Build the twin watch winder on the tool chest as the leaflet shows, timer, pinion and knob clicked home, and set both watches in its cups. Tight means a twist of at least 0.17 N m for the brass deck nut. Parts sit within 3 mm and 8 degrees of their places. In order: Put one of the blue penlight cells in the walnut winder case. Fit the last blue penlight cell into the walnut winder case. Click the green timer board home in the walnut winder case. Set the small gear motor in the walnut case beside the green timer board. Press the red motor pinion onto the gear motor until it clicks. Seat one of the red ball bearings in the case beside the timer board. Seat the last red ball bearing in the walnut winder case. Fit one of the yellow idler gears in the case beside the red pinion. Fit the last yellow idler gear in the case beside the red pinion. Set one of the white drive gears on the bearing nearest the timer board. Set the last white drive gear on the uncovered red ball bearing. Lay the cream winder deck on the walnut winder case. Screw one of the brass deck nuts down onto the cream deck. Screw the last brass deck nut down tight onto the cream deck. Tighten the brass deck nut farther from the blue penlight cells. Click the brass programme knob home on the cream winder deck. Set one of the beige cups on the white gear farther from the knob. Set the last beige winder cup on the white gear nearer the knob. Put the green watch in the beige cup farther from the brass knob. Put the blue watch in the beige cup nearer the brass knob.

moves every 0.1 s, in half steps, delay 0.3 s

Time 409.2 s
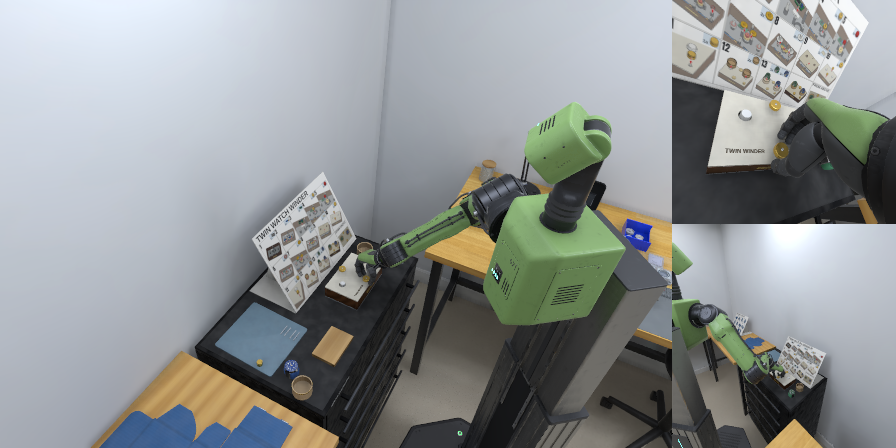C540 R529796533499600500447500585032t515523625i524570625m506570626r490540566e608722535

Rt500500499i500494500m500494500
Rt500499499i500494500m500499499
Rt500508498i499497499m500495498
Rt502521494i498493497m499490495r500500498
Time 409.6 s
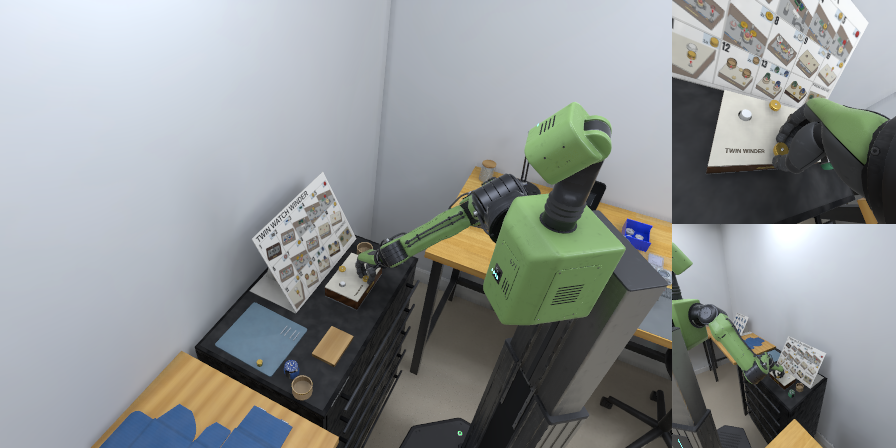C540 R529796533499600500447500585019t515529625i524563626m506563626r490540566e608722535

Rt503531489i498489495m499486494r500500497
Rt502525492i499491497m499489495
Ri499490497m500488495r500500497
Rr500500497
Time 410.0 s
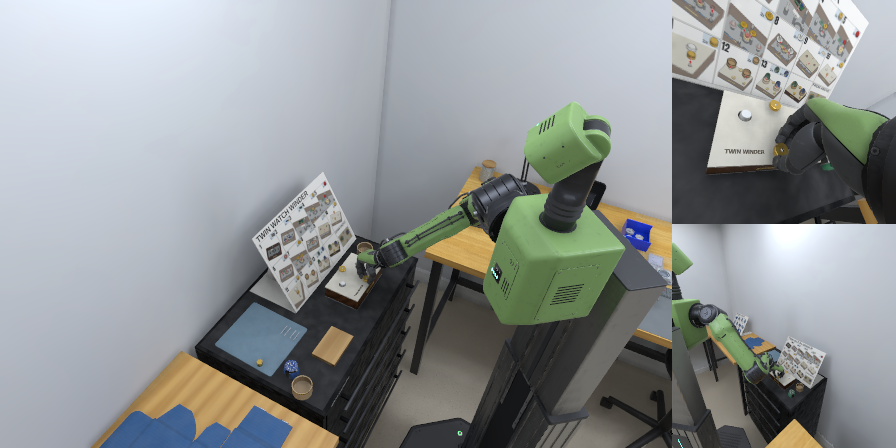C540 R529796533499600500447500585016t515530624i523561625m506561626r490540565e608722535

hold
Rr500500497
hold
hold
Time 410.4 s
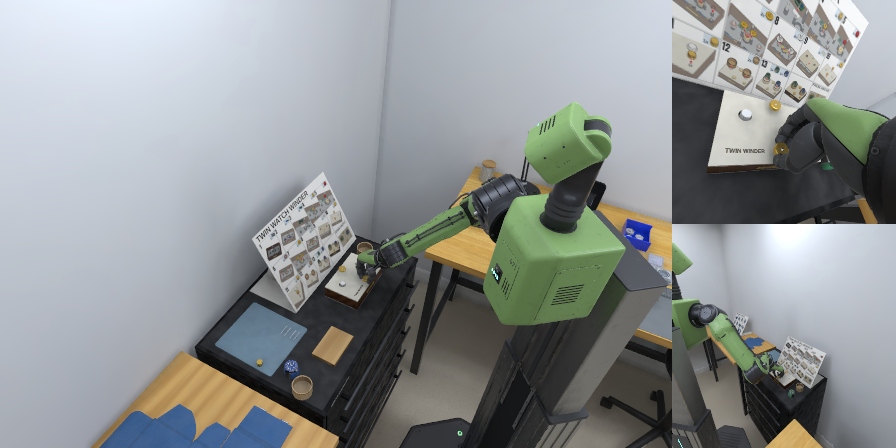C540 R529796533499600500447500585015t515530624i524561625m507561626r490540562e608722535

R500498500500510500500t503523492r500501498
R500498500500520500500
R500500500499524498500
R499500498499524498500t503525491i497490496r500501498
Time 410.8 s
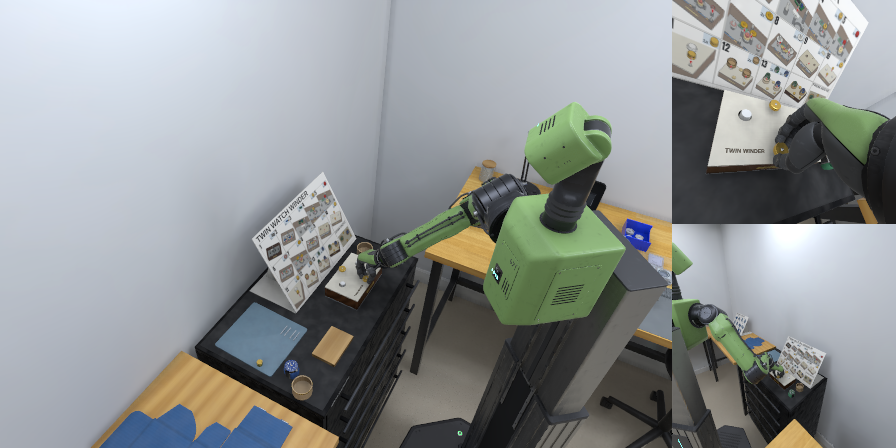C540 R529796533500600500447500585016t515530625i525561625m507561626r490540559e608722535

R500500500500526500500t505528489i497488495m498486493
R500500500500524500500t506530488i497487495m498484492r500501499
R500498500500522500500t508532487i497487495m499483492r500501500
R501498502500522500500
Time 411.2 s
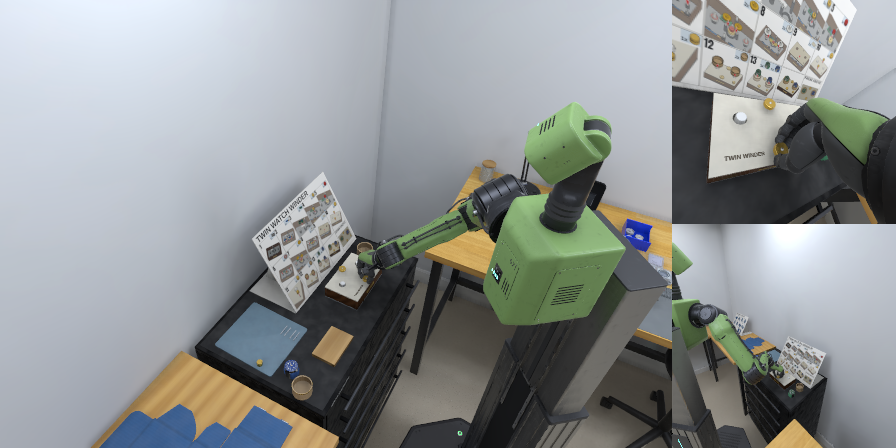C540 R529796533500600499463501593015t513531624i524560625m507562626r490542556e606726531

R501498502500522500500
R502498499500520500500
R502500499500520500500t512533486
R502500499500520500500
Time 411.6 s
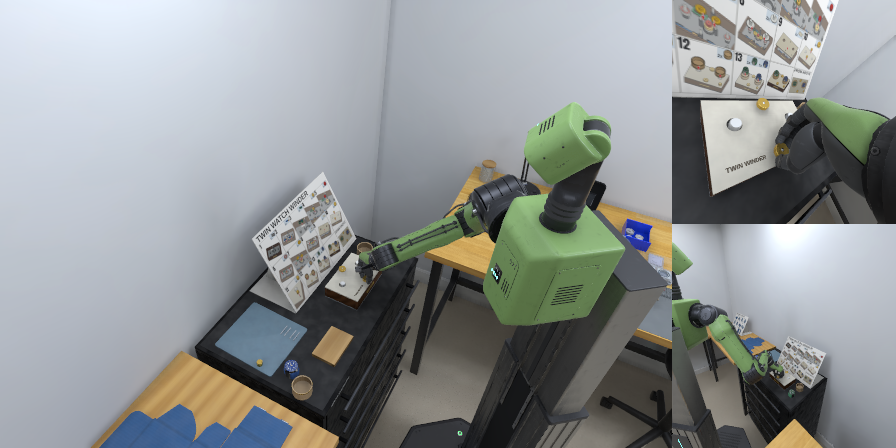C540 R528796533500600499477501597015t511531624i524560625m507561626r490543556e604729529

R502498499502520499500
R502500499502518499500
R502500499500512500500
R502500499500506500500t512532486m498482491
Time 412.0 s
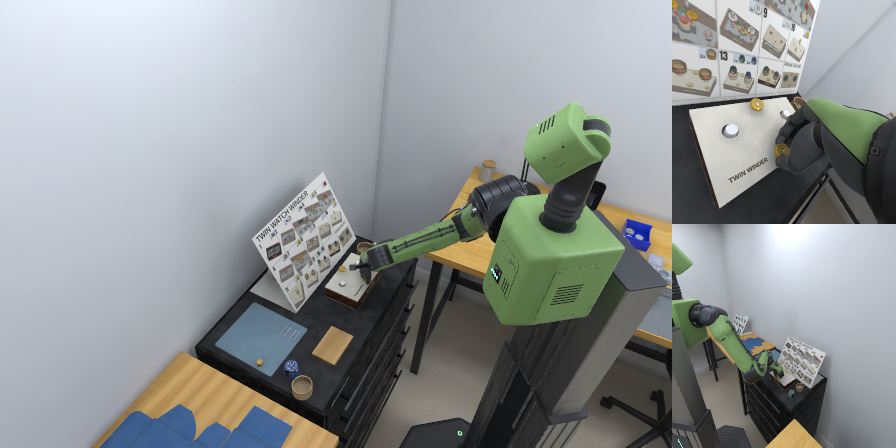C540 R528796533499600499491501600015t511531624i524559625m508562626r490543556e601731527

hold
hold
Rt507517495i499494498m498490496
Rt499500500i500499500m499500500
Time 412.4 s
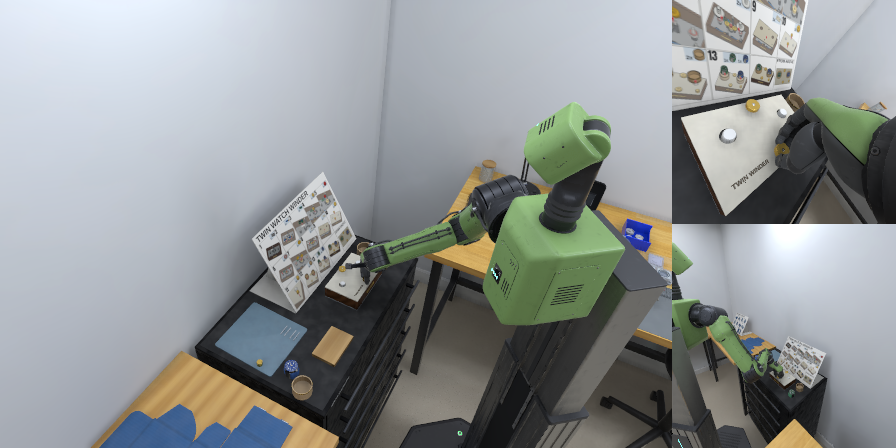C540 R528796533500600500500500600015t512531624i524559625m508562626r490543556e600733525

Rt499499500i500502500m500501500
Rt500498500i499503500m500502500
Rt501497500i499504500m500503500
R502500499t502493500i500508500m500508499r500499502
Rt503493500i500510500m499508499r500499505
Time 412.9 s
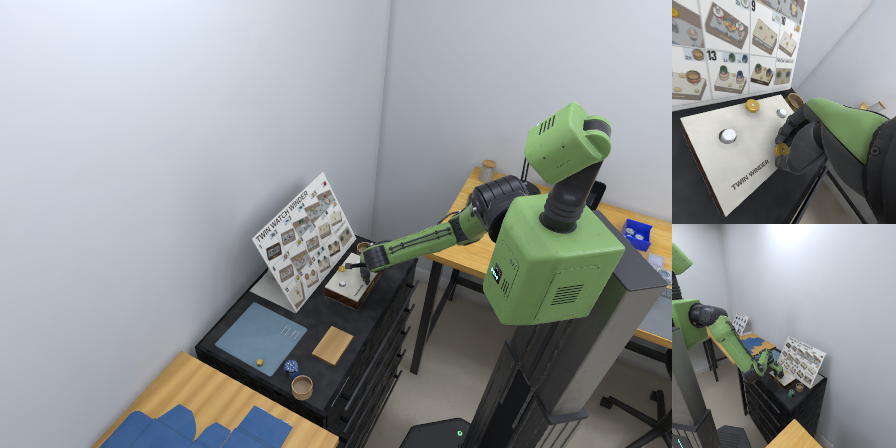C540 R528796533500600500500500600018t511529625i524560625m508564627r490543556e599733525

Rt503496500i500507500m499505499r500499505
Ri500503500m499501500r500499506
Rr500499505
Rr500499504
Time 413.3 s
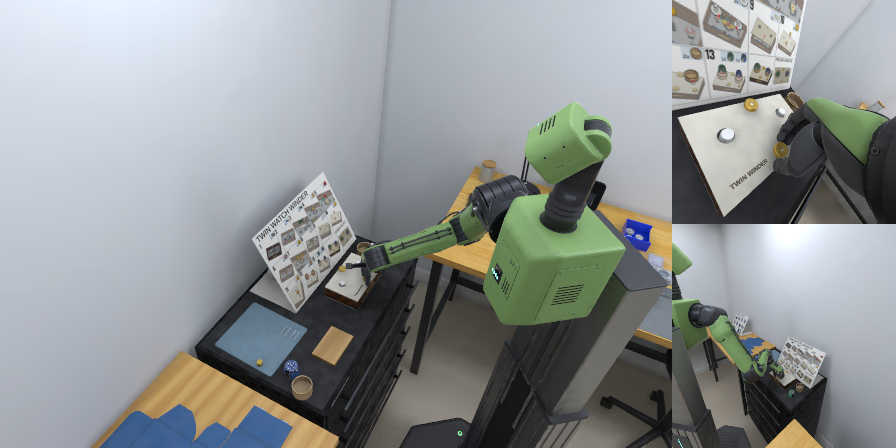C540 R529796533500600500500500600034t513522625i524570625m507572625r490542559e600733525

hold
hold
R500498500500490500500
R500498500500478500500
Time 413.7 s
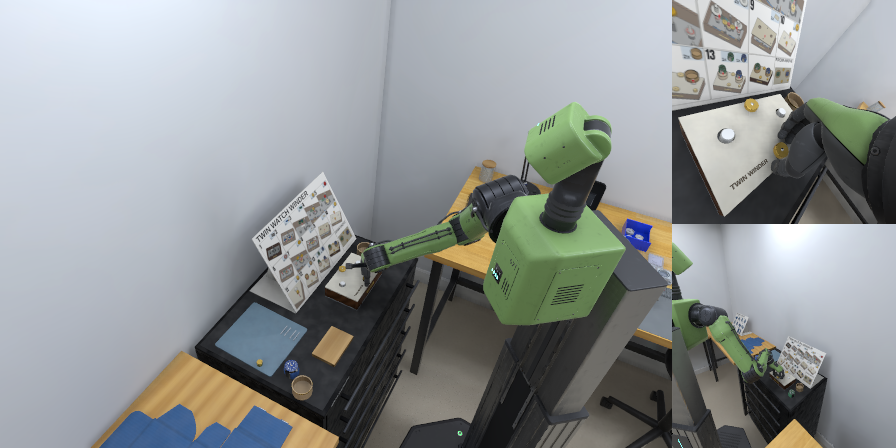C540 R529796533500600500500500600035t515522625i524572625m507572626r490541565e600733525

R500500500500474500500
R502500499500474500500
R501500497500474500500
R499500498500476500500
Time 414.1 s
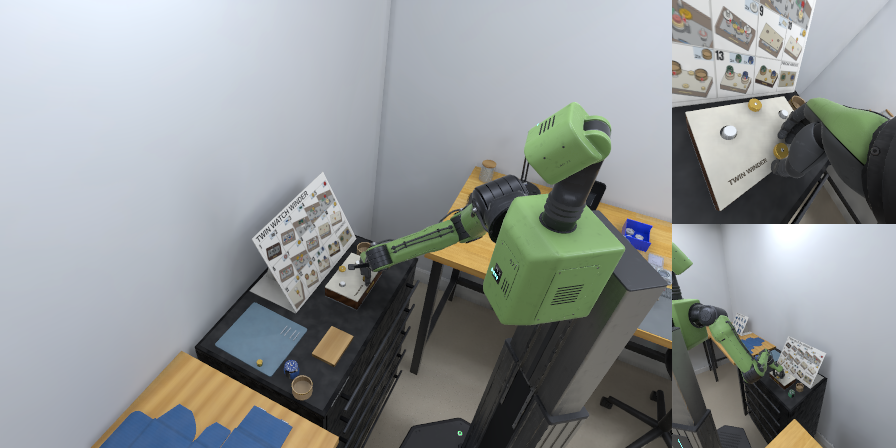C540 R529796533500600500488500599035t515522625i524572625m507572626r490541565e602731527

R499500498500478500500
R500500500500478500500
R500500500500478500500
R502500499500478500500
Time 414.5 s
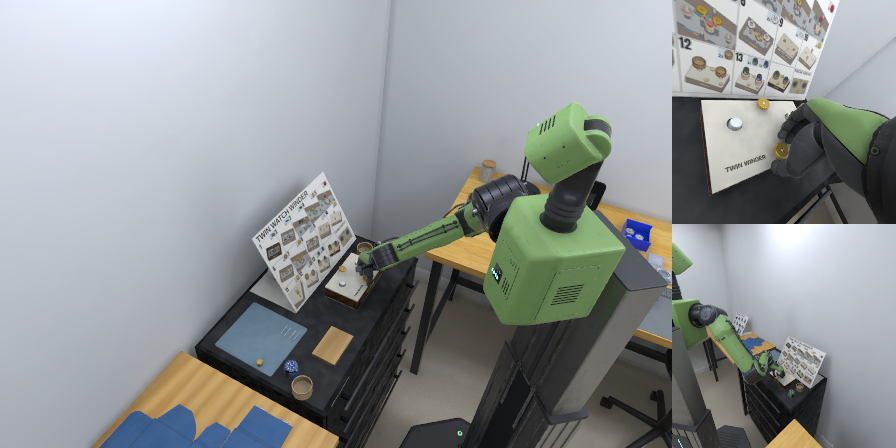C540 R529796533500600499472501596035t515522625i524572625m507572626r490541565e604728530

R502500499500478500500
R500500500500480500500
R499500498500488500500
hold
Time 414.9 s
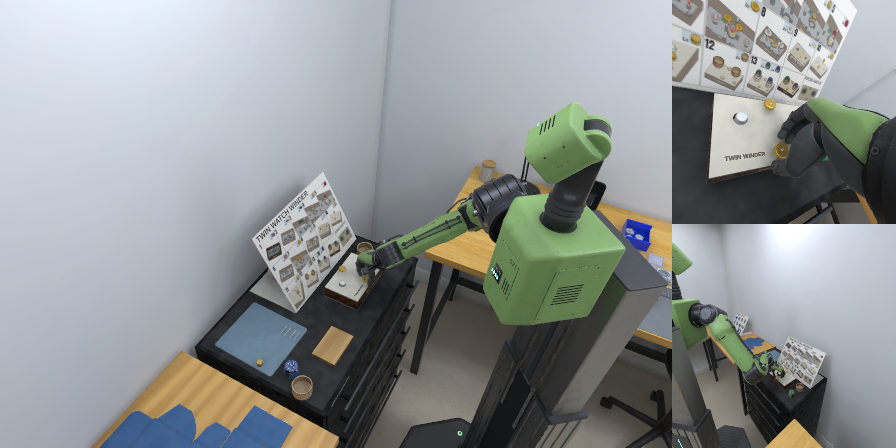C540 R529796533500600500456500590035t515522625i524572625m507572626r490541565e607725533

hold
hold
Rt500506500i500496500m500494500
hold
Ri500496500m500494500
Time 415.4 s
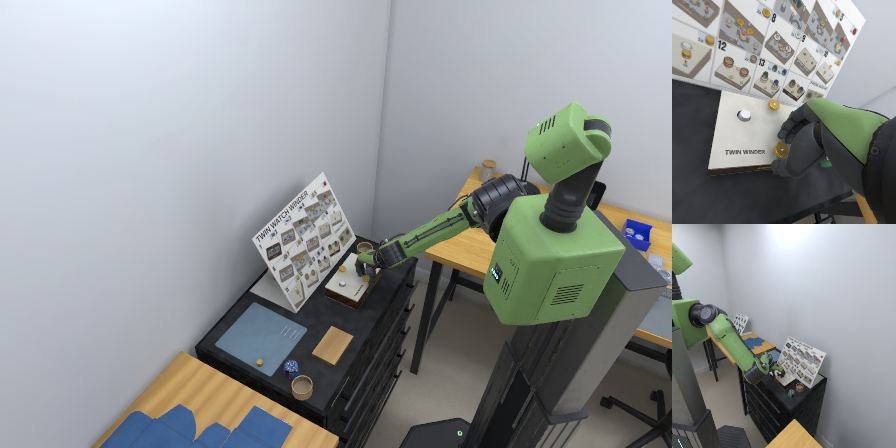C540 R529796532500600500450500587035t515522625i524572625m507572626r490541565e608723534

Rt500505500i500496500m500494500
Rt500505500i500496500m500494500
Ri500496500m500494500
Rt500499500i500496500m499499499
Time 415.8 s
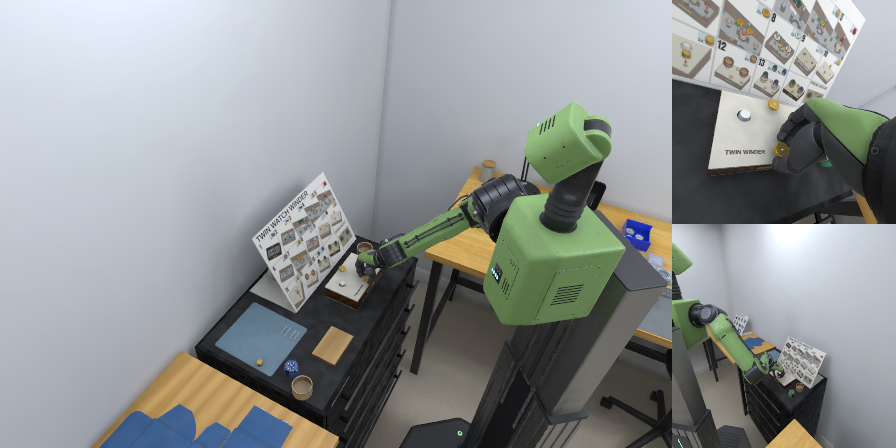C540 R529796532500600500450500587023t515528625i524567625m507565626r490541565e608723534

Ri500496500
R500500500i500498500
Rt501514496i499496498m500491497r500500499
Rt502524493i498492497m500487496r500500497
Rt502524492i498490497m500487495
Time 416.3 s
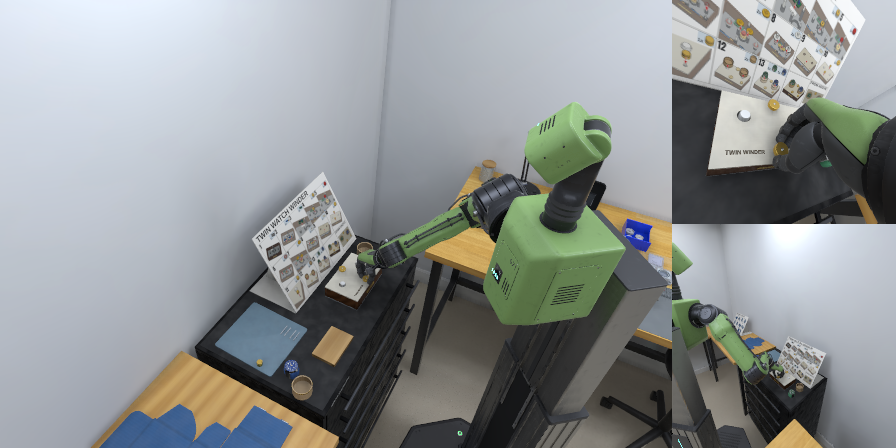C540 R529796532500600500450500587020t515528625i524562626m506563626r490541565e608723534

Rr500500497
Rr500500497
hold
Rr500500497
hold
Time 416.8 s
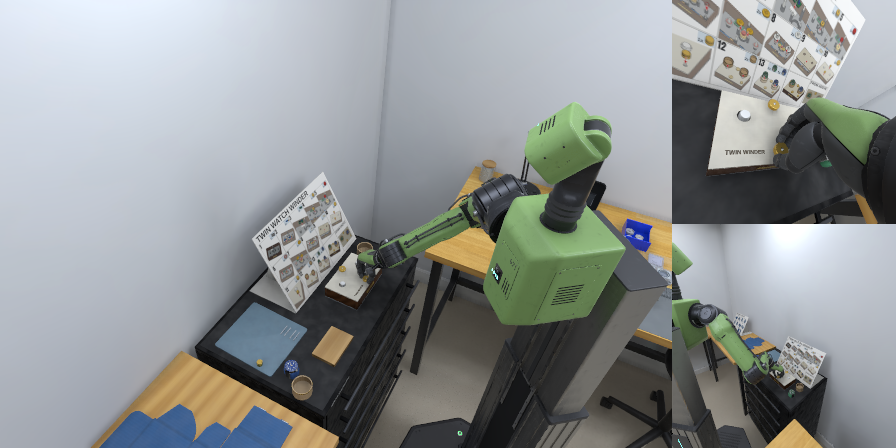C540 R529796532500600500450500587016t515531624i523562625m507562626r490541562e608723534

Rr500501497
hold
hold
R500500500500508500500r500501499
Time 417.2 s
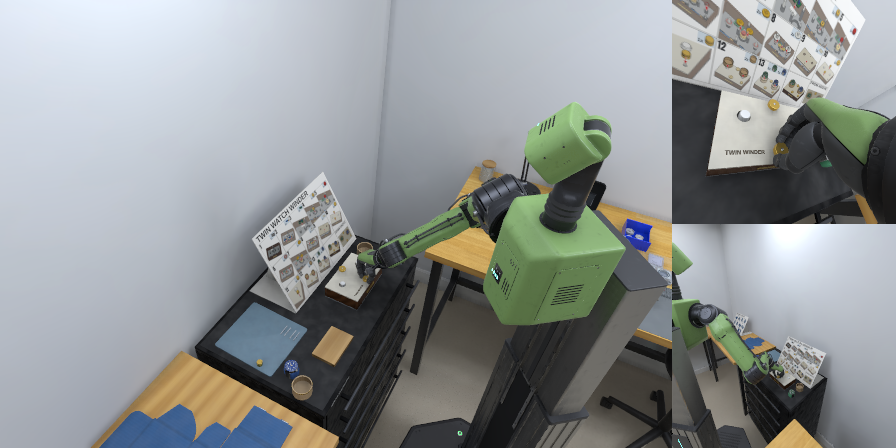C540 R529796533500600500450500587016t515531624i523561625m507562626r490541559e608723534

R500500500500518500500
R500500500500522500500
R500500500500522500500
R500500500500522500500t504524492m498486494r500501499
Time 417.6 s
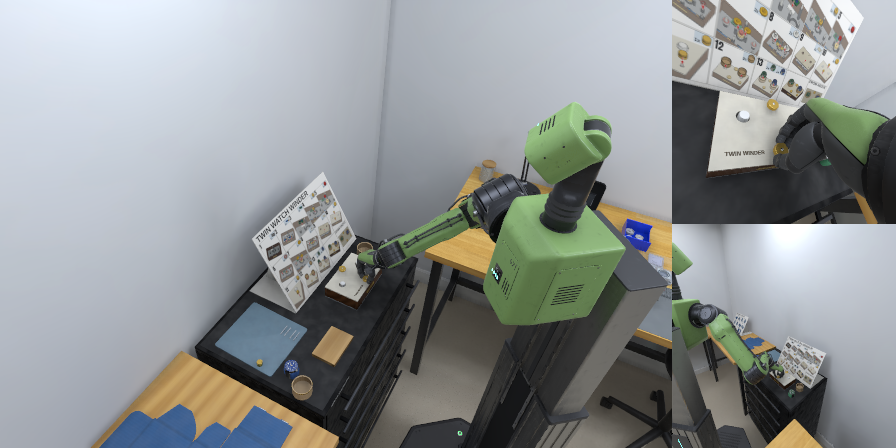C540 R529796533500600500453500589016t515530624i523561625m507562626r490542557e608723534

R502500499500520500500t505527490i499490496m498485493
R502500499500520500500t507530488i498489496m498483492
R500500500500518500500t508531487i498488495
R500498500500518500500
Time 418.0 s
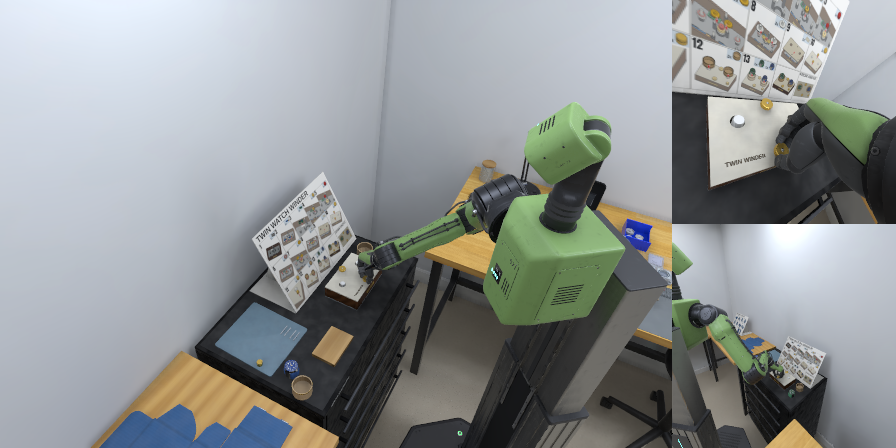C540 R528796533500600499468501595015t512530624i523560625m506562626r490543556e605727531

R502498499500518500500m501484492
R500500500500518500500
R500500500500518500500
R502498499500516500500
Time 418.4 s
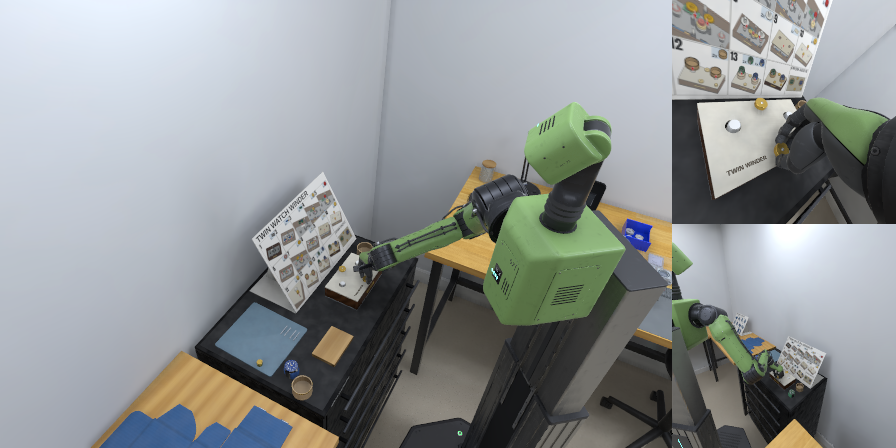C540 R528796532500600499483501598014t511532624i524560625m504561625r490543556e603730528

R502498499500516500500t512531487m500483491
R500500500500512500500
hold
hold
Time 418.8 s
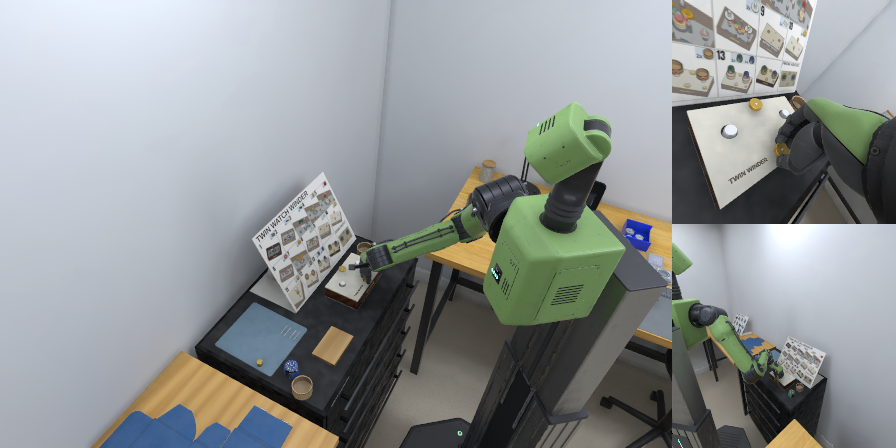C540 R528796533500600500494500600014t510532624i524560624m506561626r490543556e601732526

Rt510524492i497492497m497486494
Rt504508498i499497499m499495498
Rt500499500i500501500m500501500
Rt500498500i500502500m501502500
Rt501497500i500503500m501503500
